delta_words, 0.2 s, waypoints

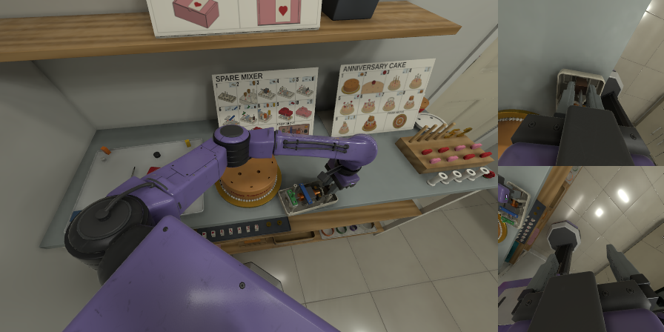R 424 249 13, 0 100 0, 86 0 -52, 94. L 291 573 307, -1 100 0, 27 0 -96, 26. Base. Head 31 55. Camera 624, 0 82 57, 100 0 0

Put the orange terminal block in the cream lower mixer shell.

R right 0 L left 1 up 32 B500500500 E499500
